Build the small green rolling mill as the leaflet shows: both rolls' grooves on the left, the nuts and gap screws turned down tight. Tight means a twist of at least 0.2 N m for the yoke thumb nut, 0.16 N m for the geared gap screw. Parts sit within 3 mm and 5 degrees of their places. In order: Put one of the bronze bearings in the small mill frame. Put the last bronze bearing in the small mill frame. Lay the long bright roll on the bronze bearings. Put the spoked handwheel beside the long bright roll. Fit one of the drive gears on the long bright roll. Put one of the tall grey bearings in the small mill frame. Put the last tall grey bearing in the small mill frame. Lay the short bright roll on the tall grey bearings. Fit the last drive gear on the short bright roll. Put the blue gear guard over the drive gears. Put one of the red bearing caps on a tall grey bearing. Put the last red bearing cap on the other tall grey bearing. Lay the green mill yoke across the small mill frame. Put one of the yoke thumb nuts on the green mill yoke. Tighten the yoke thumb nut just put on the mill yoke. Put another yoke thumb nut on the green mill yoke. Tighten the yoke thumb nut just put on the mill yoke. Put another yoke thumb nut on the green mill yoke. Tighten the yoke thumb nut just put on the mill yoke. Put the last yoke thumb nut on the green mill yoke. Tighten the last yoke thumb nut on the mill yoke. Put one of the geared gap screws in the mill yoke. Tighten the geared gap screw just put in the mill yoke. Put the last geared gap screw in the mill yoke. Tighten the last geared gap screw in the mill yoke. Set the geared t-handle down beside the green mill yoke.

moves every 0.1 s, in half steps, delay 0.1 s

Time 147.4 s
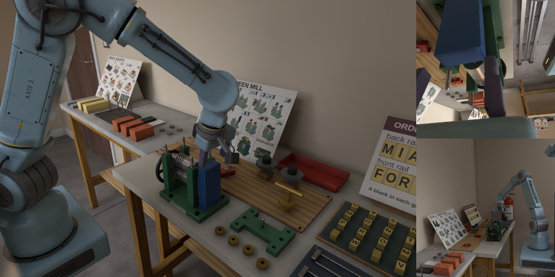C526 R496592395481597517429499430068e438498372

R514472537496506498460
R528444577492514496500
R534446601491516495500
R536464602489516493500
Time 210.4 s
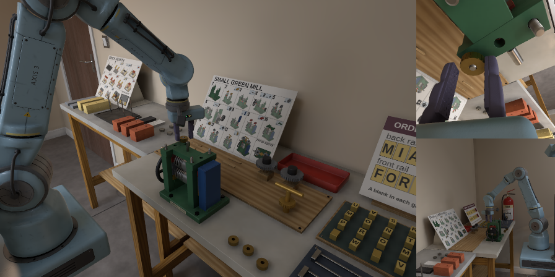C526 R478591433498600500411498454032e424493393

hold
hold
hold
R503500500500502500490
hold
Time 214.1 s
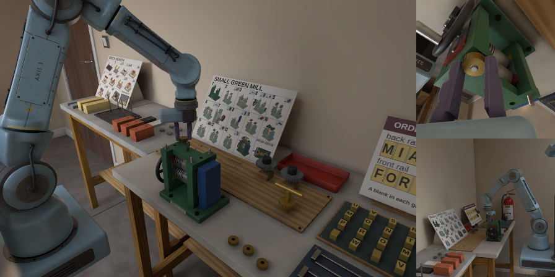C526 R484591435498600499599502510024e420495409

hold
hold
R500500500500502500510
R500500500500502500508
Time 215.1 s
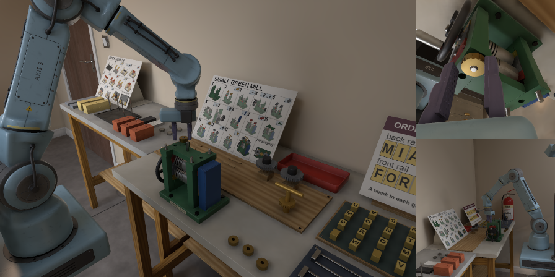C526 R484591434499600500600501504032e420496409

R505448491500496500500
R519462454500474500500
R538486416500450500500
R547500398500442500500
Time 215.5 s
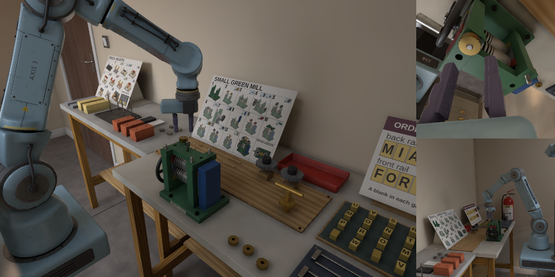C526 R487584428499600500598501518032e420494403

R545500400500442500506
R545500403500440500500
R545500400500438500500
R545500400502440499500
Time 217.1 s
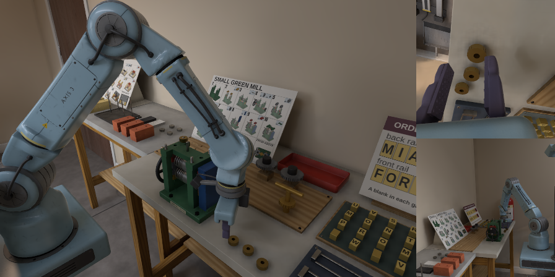C526 R512623376499600499527501596038e458511388

hold
hold
R500500500
R506510498
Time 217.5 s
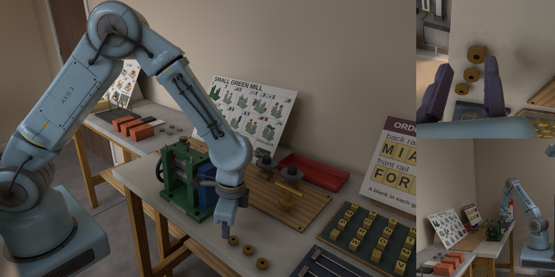C526 R511623376499600499527501596038e458511388

R515524496
R518534493
R515532493
R509528492
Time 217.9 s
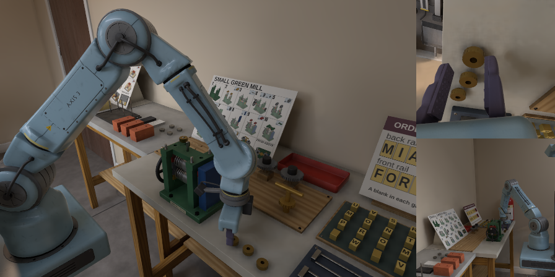C526 R515629374499600499527501596038e463516387

R501526494
R499518496
R499508498
R500502500
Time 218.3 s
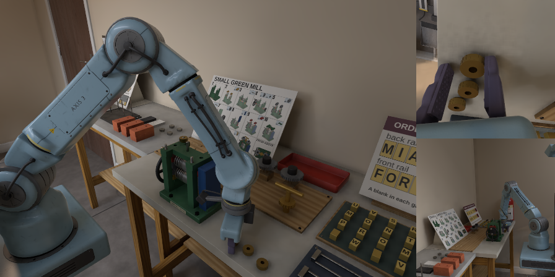C526 R515633374499600499527501596038e465518386

hold
R500500500500500500462
hold
hold
hold
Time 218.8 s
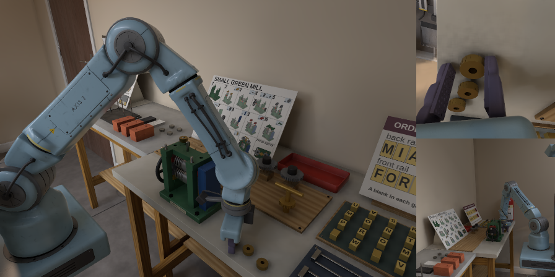C526 R515633374499600499527501596026e465518386

hold
hold
hold
hold
R499466498
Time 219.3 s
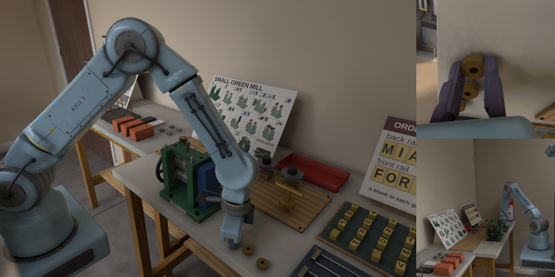C526 R515633374499600499527501596023e465518386

R498432501500496500500
R494416512500476500500
R492416525501454502500
R490414529501442502500
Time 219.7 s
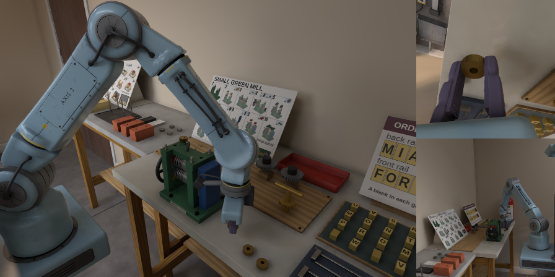C526 R514617376499600500509500600023e455509386

R488414527500442500500
R488414530500442500500
R487416531500442500500
R485426532500442500500
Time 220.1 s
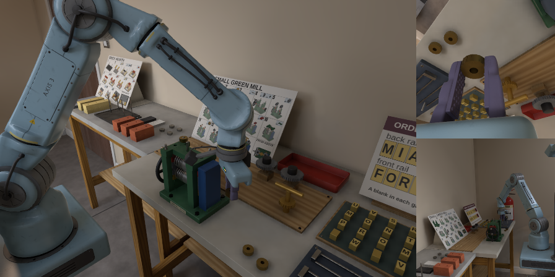C526 R511598383499600499465500594023e443501384

R483440539500442500500
R478456556500442500500
R471470572501442502500
R467486580501442502500
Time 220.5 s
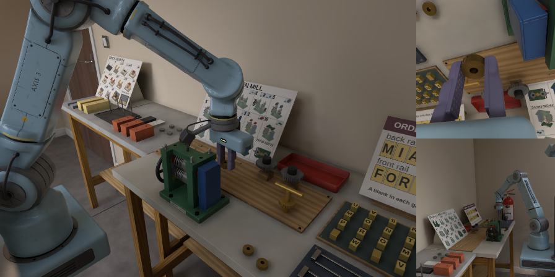C526 R506587395499600499428500569023e435496385

R465496584500442500500
R466498586502442499500
R467500580502446499500
R479500547500468500500
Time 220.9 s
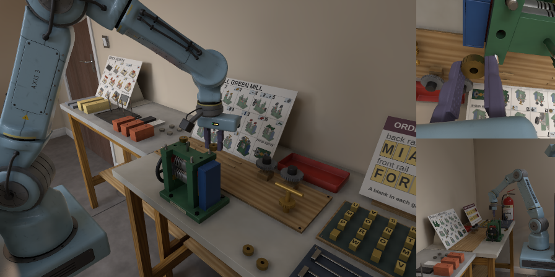C526 R499587413500600500405500532023e432495389

R491500517
hold
hold
hold
R502504499
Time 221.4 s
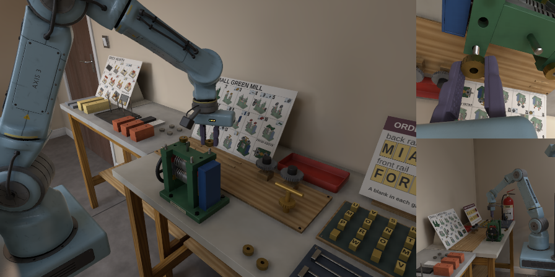C526 R498587415499600500404500527023e431495389

R502508499
R500510500
R500510500502500499500
R500510500
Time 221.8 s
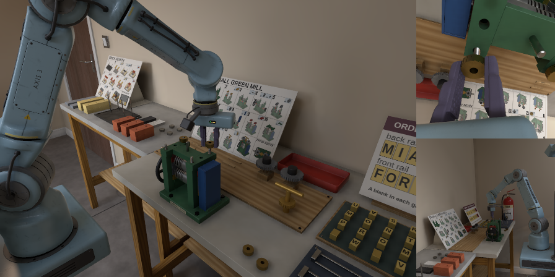C526 R498588415500600500404500527023e432495390

R500510500
R500512500
R502514499
R500510500
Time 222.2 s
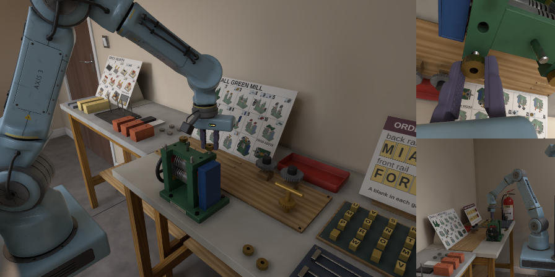C526 R498591415500600500404500527023e433496390

R500508500
hold
R500500500
R502500499
hold
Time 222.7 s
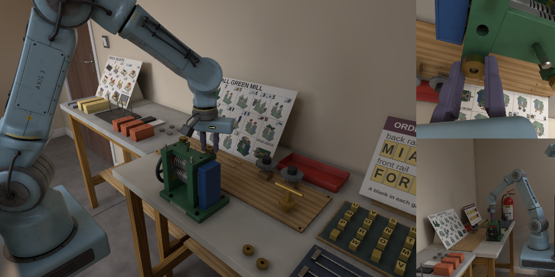C526 R498592416500600500404500527023e433496390

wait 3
R502500499500508500500
R504500502500544500500
R505500506501584502500
R508500507501602502500
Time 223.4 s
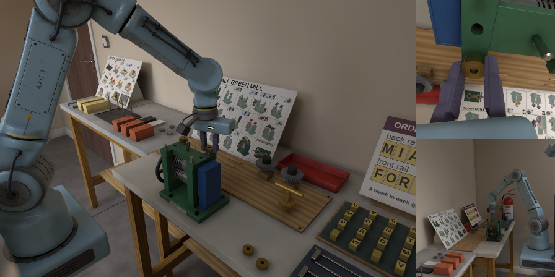C526 R498592416500600500418500557023e433496392

R509500505501606502500
R511500504501606502500
R510500502501608502500
R511500501501610502500
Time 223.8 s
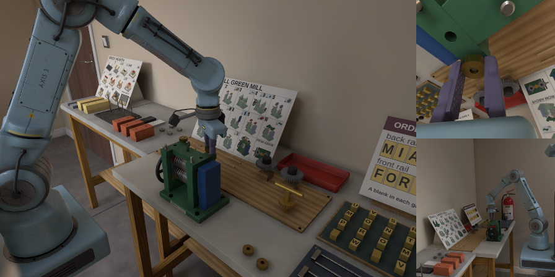C526 R500592417500600500484500599023e433497397

R510500500503612503500
R510500497503610503500
R509500495501608502500
R509500495501610502500
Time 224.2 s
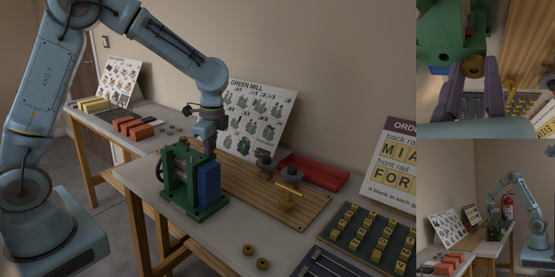C526 R502592417500600500556500583023e433498401

R506502495501610502500
R505502493501608502500
R502502493501608502500
R502502493501610502500
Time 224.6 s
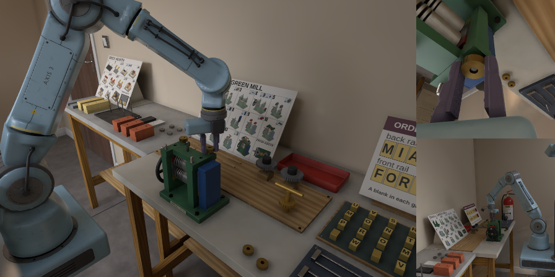C526 R503592414500600500600500504023e432499407

R501502494501610502500
R499502496501610502500
R497502497501610502500
R496502498501612502500
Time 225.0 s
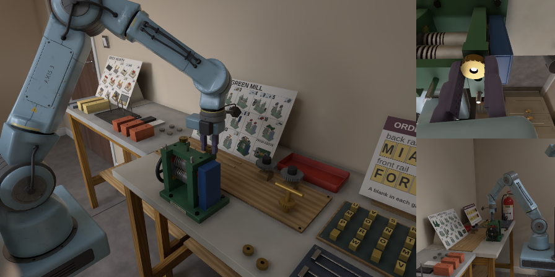C526 R502592412499600500570500428023e431501414

R496502498501610502500
R496502501501610502500
R494502502500608500510
R497500500500574500509
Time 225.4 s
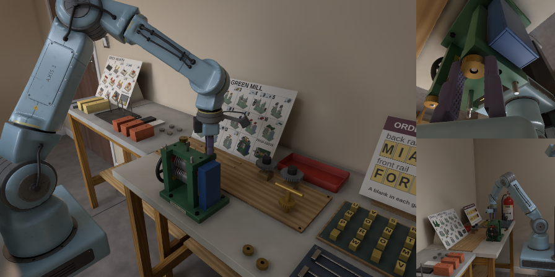C526 R500592411500600500494500400025e428504423

R500498497500526500500
R505498496500466500500
R510498497500414500500
R516498500500390497500
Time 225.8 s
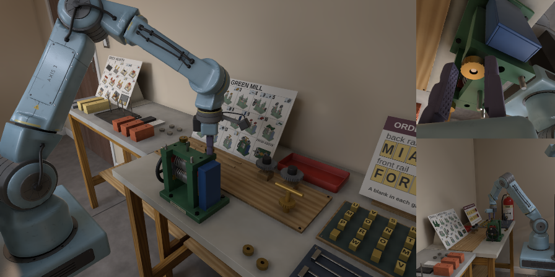C526 R501591411499600500512500401032e429503421

R515498506500386497500
R512500508502386499500
R510500510500386500500
R507498512499386498500
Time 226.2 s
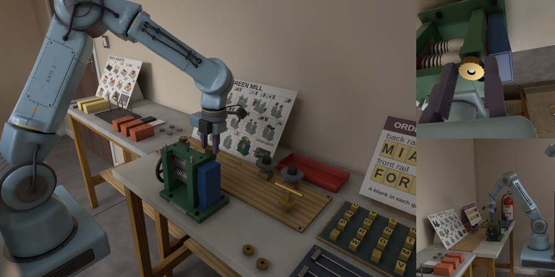C526 R504591412499600500584501446032e432501412

R505498516500388497500
R501500514502386499500
R498500514500386500500
R494500515499386498500
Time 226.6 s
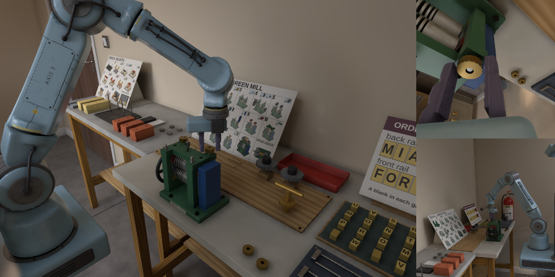C526 R504591416499600501595500530032e434500406

R491500515499386498500
R489500509500388500500
R488500507500386500500
R487500506500388497500
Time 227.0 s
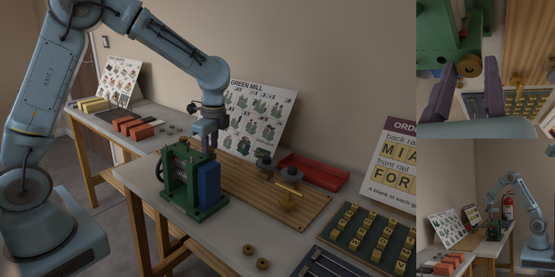C526 R502591418499600500539500592032e434498401

R485500504500390497500
R486500498499392498500
R485500497500392500500
R487500493500394500500
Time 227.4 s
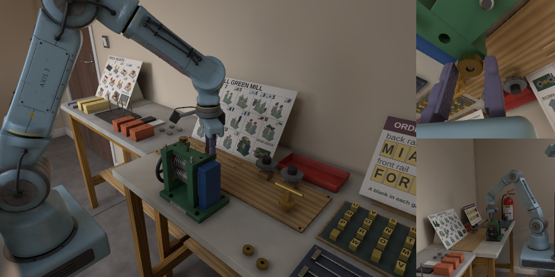C526 R499591418499600501458499591032e433497396

R490500490499394498500
R491500489499396498500
R493500488500398500500
R497500487502398499500
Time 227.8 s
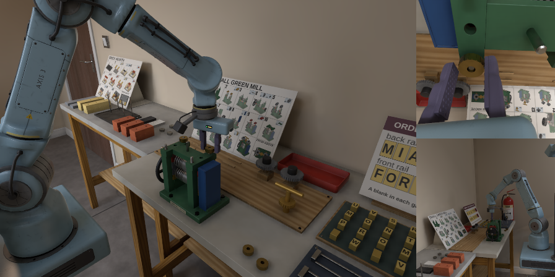C526 R497591416499600500405499532032e433496391

R499500486502398499500
R500500484499396498500
R503500488499396498500
R507500489500396500500
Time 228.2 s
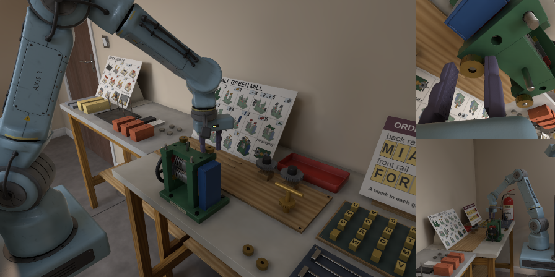C526 R497591413500600500411500455032e433496386

R511500491500398500500
R513500494500398500486
R510500500500424500500
R507500502502466499500
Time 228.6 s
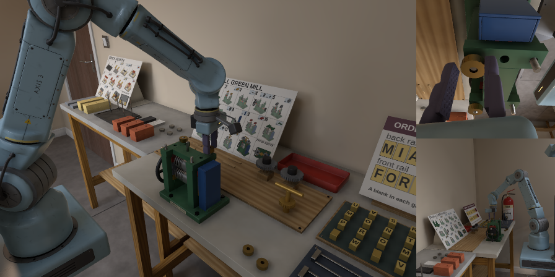C526 R499591411499600500462500408025e436497382

hold
hold
R499500506500546500500
R495500509500590500490
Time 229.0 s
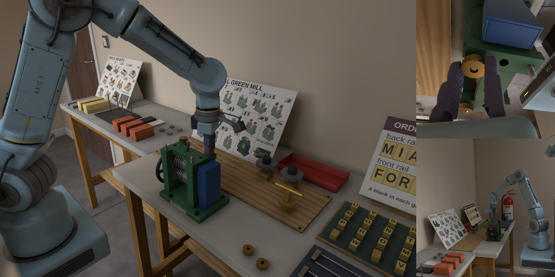C526 R499591412499600500453500412024e436497383

R493500511500606500500
R493500513500606500500
R497500515500606500500
R500500516501604502500
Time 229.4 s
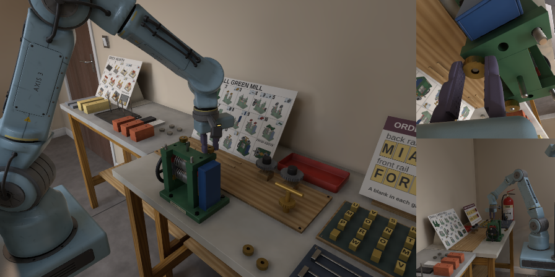C526 R498591413499600500404499471023e434496387

R501500517503606500500
R504500517500606500500
R508500517500606500500
R510500515502606499500
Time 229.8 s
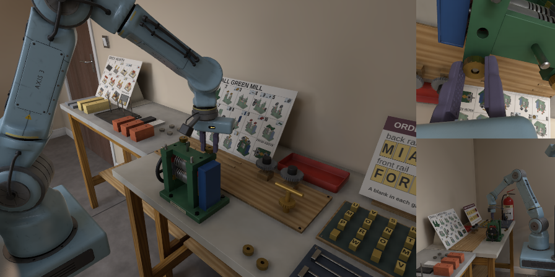C526 R497591415499600500412499548023e433496392

R513500513502606499500
R514500512502608499500
R517500509502610499500
R518500506502610499500
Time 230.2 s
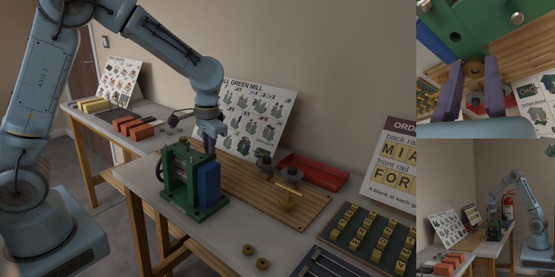C526 R499591417499600500474500597023e433497397

R518500503500610500500
R518500501501614502500
R517500496502616499500
R515500493502616499500
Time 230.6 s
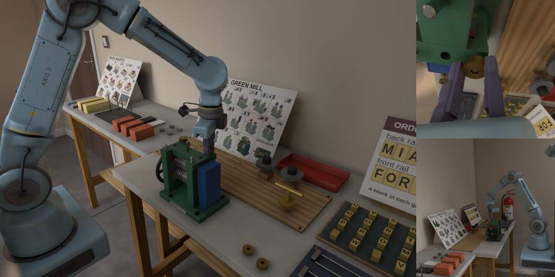C526 R501591417499600500555501584023e433498402

R514502492500618500500e502506519
R511502488500616500500
R508502488500616500500
R504502486500616500500
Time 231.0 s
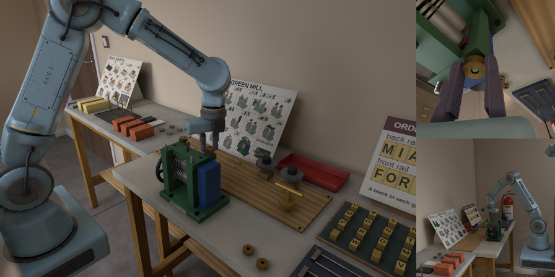C526 R503591415499600501599501512023e433499407

R502502486498618501500
R497502487500616503500
R496502488501616502500
R492502491498616501500
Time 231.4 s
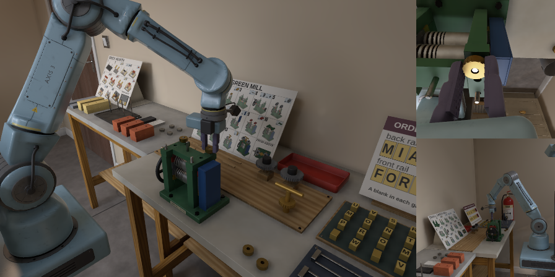C526 R503591413500600501573501432023e431501413

R489502493498618501500
R489502496500618503500
R489502499500614503510
R492502499500578500509
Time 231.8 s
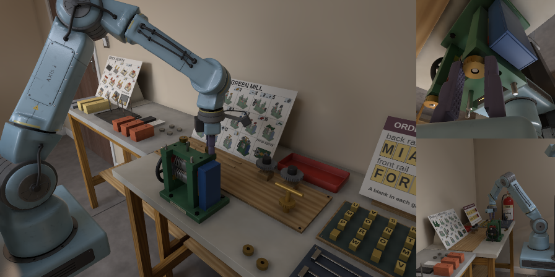C526 R501591411499600500495500400027e428504423

R495502497
R502500496500468500500
R512498498500416500500
R514498502500392497500
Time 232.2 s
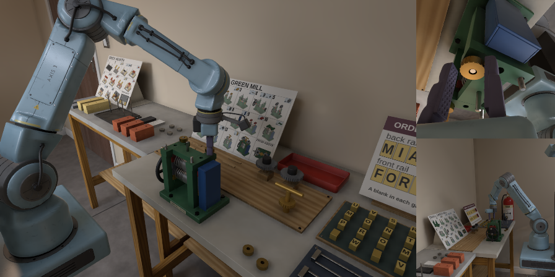C526 R501591411499600500514500401033e429503420

R515498506500388497500
R513498510500386500500
R512500511500386500500
R507500512502388499500
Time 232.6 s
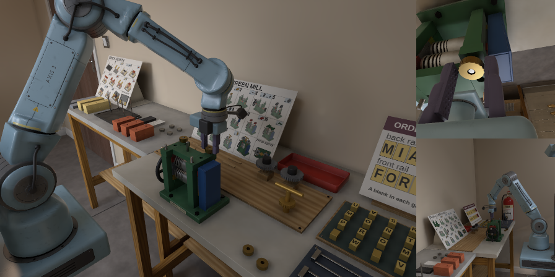C526 R504591413499600500585501447032e432501412

R504498515500388497500
R501500514499386498500
R497500515500388500500
R496500514500386500500
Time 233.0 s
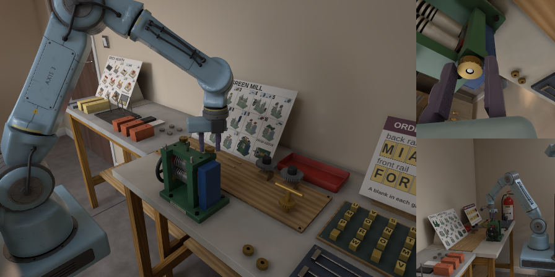C526 R504591416499600500595501530032e434500406

R493500513500386497500
R489500512500384497500
R486498508500388500500
R487500506500390500500
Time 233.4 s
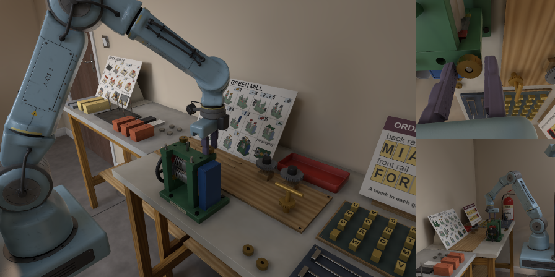C526 R502591418500600501539500592032e434498401

R486500501499390498500
R486500498499392498500
R485500497500392500500
R487500493500392500500
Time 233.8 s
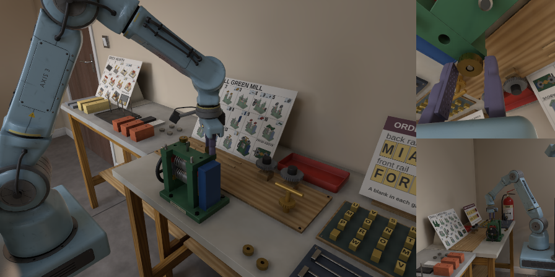C526 R499591418499600500457499590032e433497396

R490500490500394497500
R491500489500398497500
R493500488500398500500
R496500485500398500500
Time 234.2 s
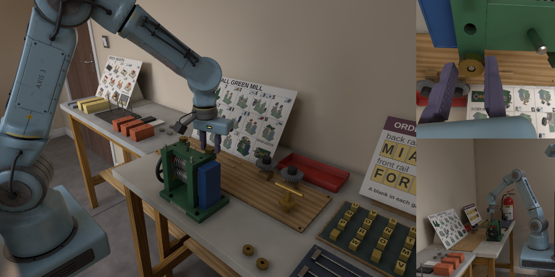C526 R497591416499600500405499532032e433496391

R499500486500396500500
R502500486499396498500
R506500488500396497500
R506500488500396500500
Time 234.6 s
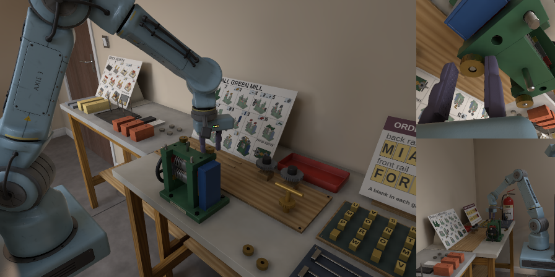C526 R497591413500600500407500464032e433496387

R508500491500398500500
R512500496500398500486e517508473
R512500498500422500500
R508500501502466499500
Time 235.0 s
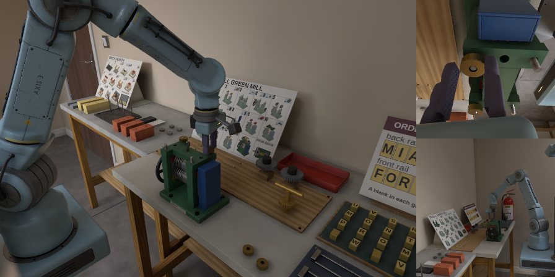C526 R499591411499600500462500408025e437497381

R504500505
hold
R504500505500502500500
R504500505500502500490
hold
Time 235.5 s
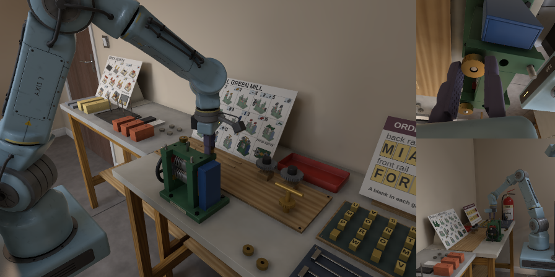C526 R499591412499600500465500406025e437497381

R501500504502528499500
R498500507502572499500
R496500511500600500500
R497500512500606500500
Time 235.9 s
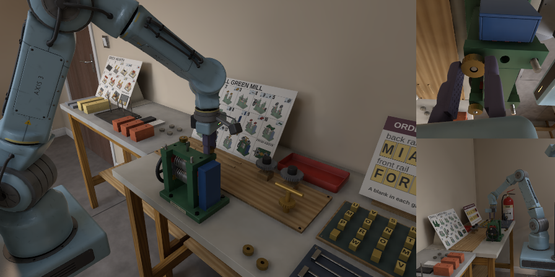C526 R498591412499600500435499424025e435497384

R500500513500606500500
R501500514500606500500
R503500513502606499500
R506500513502608499500
